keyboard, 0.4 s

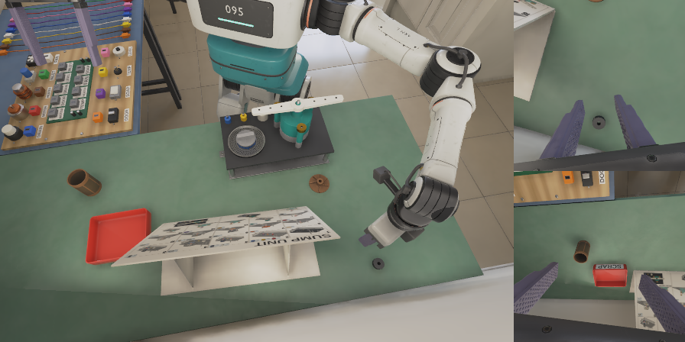R -466 448 526, -3 88 -48, 100 0 -5, 128. L 265 684 159, -1 100 1, 81 0 59, 48. Base. Camera 1572, -3 90 44, 100 3 0

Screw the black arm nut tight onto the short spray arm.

L> d25 f28 s49 e10
